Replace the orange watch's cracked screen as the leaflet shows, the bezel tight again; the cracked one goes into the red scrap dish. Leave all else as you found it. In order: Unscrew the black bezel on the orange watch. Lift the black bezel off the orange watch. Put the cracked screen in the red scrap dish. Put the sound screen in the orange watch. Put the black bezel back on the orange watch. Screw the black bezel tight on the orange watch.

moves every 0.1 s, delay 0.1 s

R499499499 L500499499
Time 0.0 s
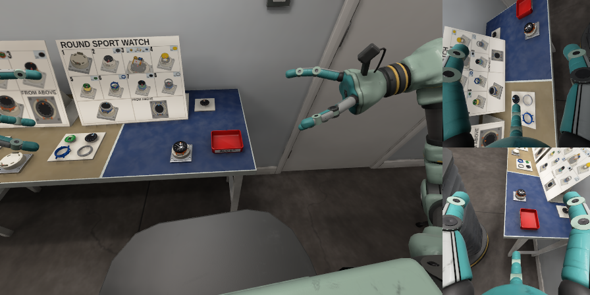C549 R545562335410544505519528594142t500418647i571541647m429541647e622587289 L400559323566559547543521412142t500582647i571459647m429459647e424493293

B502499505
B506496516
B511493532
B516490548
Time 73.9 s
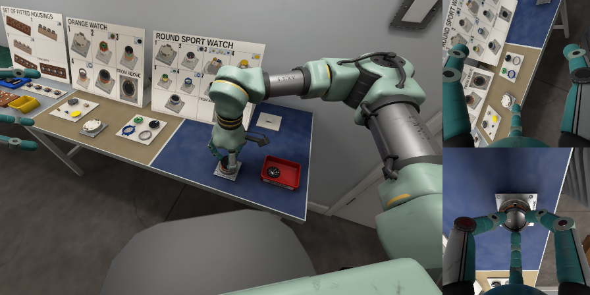C550 R503611331500600500421500439033t500475645i522511646m478512645e573547329 L398560323566559546542521412142t500582647i571459647m429459647e422494293

hold
Ri489495495m510495496
R501499499500499500500t500503499i493498497m506498498
Rt500496501i502503500m498502501
R501498499500500500500t500491502i508506501m492506502
Rt500489502i509507502m491506502
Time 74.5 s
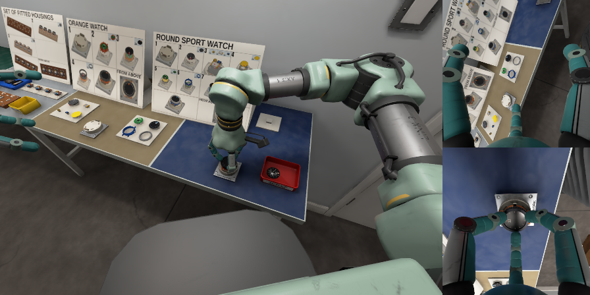C551 R508613328500600500422500437034t500474645i522512645m478512645e578548328 L403562318565559547544521413142t500582647i571459647m429459647e427496288

R501498499500499500500t500489501i507505501
R501498499500487500500t500495500
R501498499500472500500t500499500
R501499499500453500500t500502500
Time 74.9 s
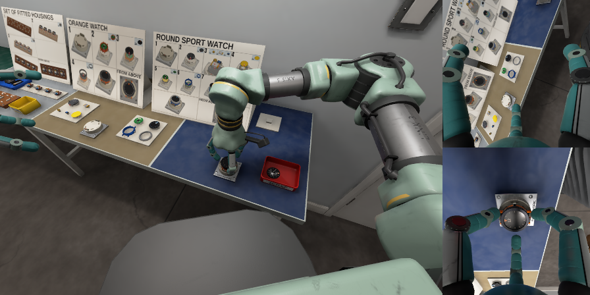C551 R508612328500600500426500433055t500463647i530518647m470517647e578547328 L403562318565559547544521413142t500582647i571459647m429459647e427496288

R501499499500439501500
R501499499500429501500
R501499499500425500500
R501499499500423500500
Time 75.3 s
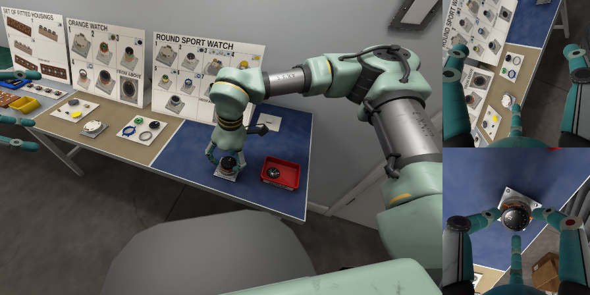C551 R508613328500600500480500402054t500465647i530518647m470517647e578543327 L403562318565559547544521413142t500582647i571459647m429459647e427496288

R501499499500423500500
R501499500500423500500
R501499500500423501500
R501499500500423501500
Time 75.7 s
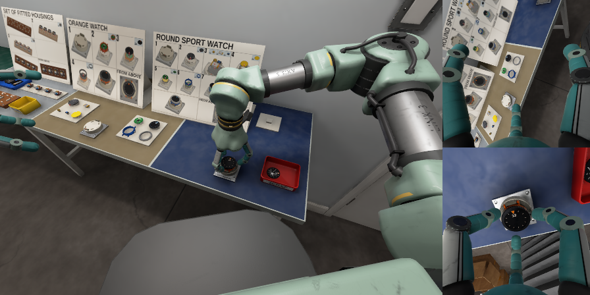C551 R508613328500600500558500418054t500465647i530518647m470517647e577538327 L403562318565559547544521413142t500582647i571459647m429459647e427496288

R501499500500423500500
R501499500500423500500
R501499500500423500500
R501499500500422500500
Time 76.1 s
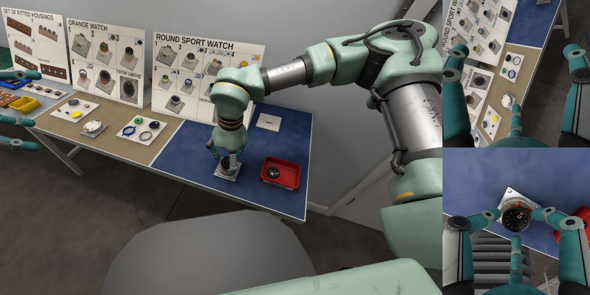C551 R508613328500600500599500487054t500465647i530518647m470517647e576534326 L403562318565559547544521413142t500582647i571459647m429459647e427496288

R501499500500422501500
R501499499500422500500
R500499499500423500500
R500499499500423500500
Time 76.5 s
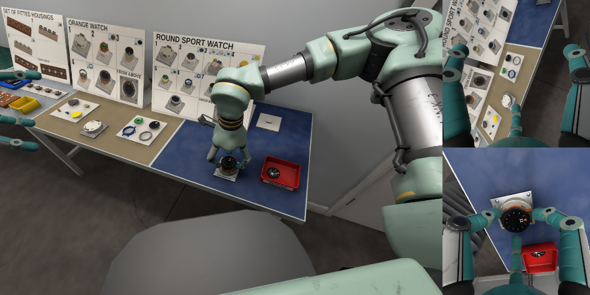C551 R508613328500600500577500564054t500465647i530518647m470517647e575530326 L403562318565559547544521413142t500582647i571459647m429459647e427496288

R500499500500423500500
R500499500500423500500
R500499499500424500500
R500499499500432500500
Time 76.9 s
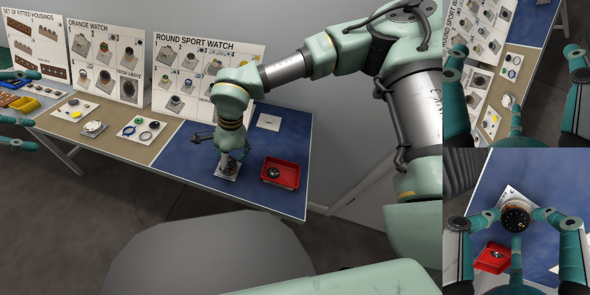C551 R508613329500600500506500600054t500465647i530518647m470517647e573527325 L403562318565559547544521413142t500582647i571459647m429459647e427496288

R501499498500443500500
R501499498500462500500
R501499499500478500500
hold
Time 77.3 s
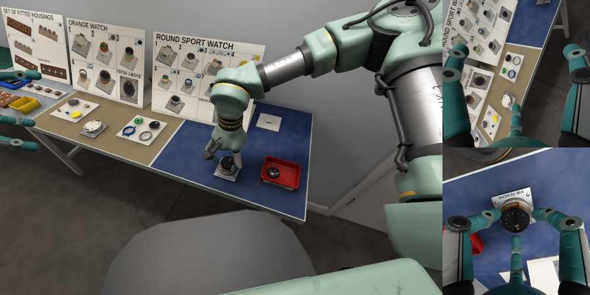C551 R508613328500600500450500587054t500465647i530518647m470517647e573525325 L403562318565559547544521413142t500582647i571459647m429459647e427496288

hold
hold
hold
Rt500504500i497498500m504498500
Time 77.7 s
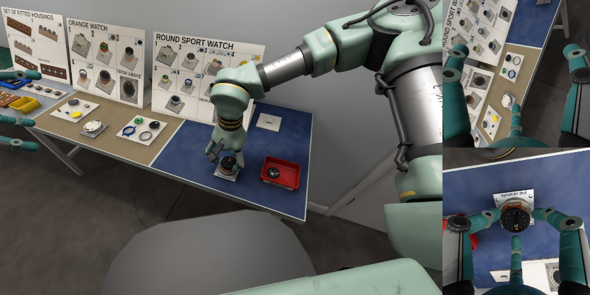C551 R508613328500600500446500584054t500465647i530518647m470517647e572525325 L403562318565559547544521413142t500582647i571459647m429459647e427496288

R501499500t500505500i496497500m505497500
Rt500505500m505497500
Rt500505500i496497500m505497500
Rt500505500i496498500m505497500
